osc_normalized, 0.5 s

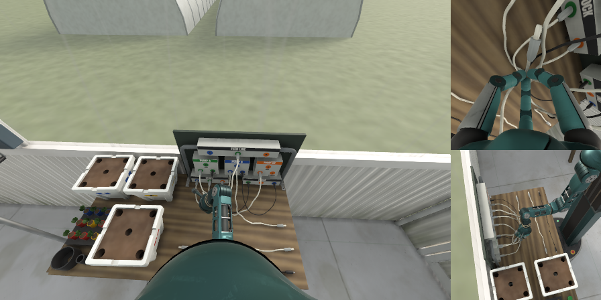R 465 25 879, 34 -8 -94, 28 -94 18, 4, tips 0 -8 154, 10 6 154, -10 5 154. Base. Camera 109 -8 1694, 67 -7 -74, -10 -100 0

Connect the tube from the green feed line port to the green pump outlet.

[-0.200, 0.091, 0.024, 0.013, 0.067, 0.281, 0.79, 0.000, 0.000, 0.000, 0.000, 0.000, 0.000, 0.000, 0.000, 0.000, 0.000, 0.000, 0.000]
